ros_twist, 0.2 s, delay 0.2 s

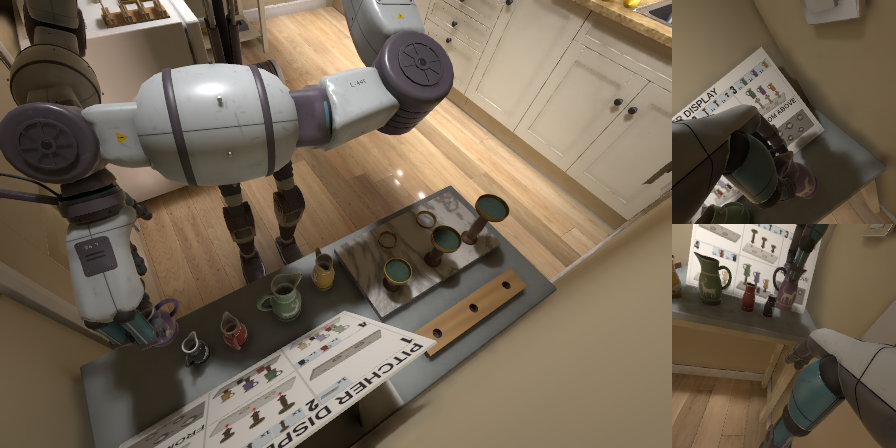R 301 -319 26, 10 20 -97, 97 -25 5, 119, tips 21 -14 152, 30 130 154, 6 130 155. L 536 -299 156, 0 1 -100, -100 4 0, 29, tips 21 -32 153, 30 -82 155, 5 -80 154. Base. Camera 792 -145 640, -49 30 -82, 44 89 7

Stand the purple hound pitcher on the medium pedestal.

right_twist: {linear: {x: 0.000, y: 0.000, z: 0.000}, angular: {x: 0.00, y: 0.00, z: 0.00}}
right_gripper: {position: 0.119}
right_thumb: {thumb_x: 0.000, thumb_y: 0.000, thumb_z: 0.000}
right_index: {index_x: 0.000, index_y: 0.000, index_z: 0.000}
right_middle: {middle_x: 0.000, middle_y: 0.000, middle_z: 0.000}
left_twist: {linear: {x: 0.019, y: 0.189, z: 0.129}, angular: {x: 0.01, y: 0.01, z: -0.05}}
left_gripper: {position: 0.014}
left_thumb: {thumb_x: 0.000, thumb_y: 0.000, thumb_z: 0.000}
left_index: {index_x: 0.000, index_y: 0.000, index_z: 0.000}
left_middle: {middle_x: 0.000, middle_y: 0.000, middle_z: 0.000}
cmd_vel: {linear: {x: 0.000, y: 0.000}, angular: {z: 0.00}}
